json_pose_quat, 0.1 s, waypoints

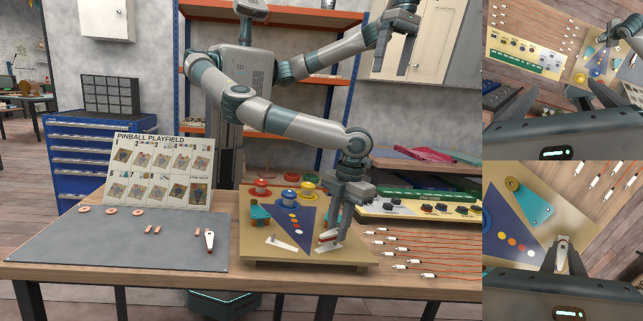R 771 -64 80, 0 1 -100, 100 -2 0, 24. L 632 232 533, 0 0 -100, 0 -100 0, 128. Base. Camera 1130 -598 452, -82 48 -30, 48 87 7
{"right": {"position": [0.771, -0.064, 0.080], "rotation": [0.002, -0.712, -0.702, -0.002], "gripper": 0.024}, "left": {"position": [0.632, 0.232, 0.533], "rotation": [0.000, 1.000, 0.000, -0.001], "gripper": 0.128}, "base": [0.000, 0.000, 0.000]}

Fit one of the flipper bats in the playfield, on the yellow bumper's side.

{"right": {"position": [0.771, -0.064, 0.058], "rotation": [0.001, -0.709, -0.705, -0.003], "gripper": 0.000}, "left": {"rotation": [0.000, 1.000, 0.000, 0.000]}}
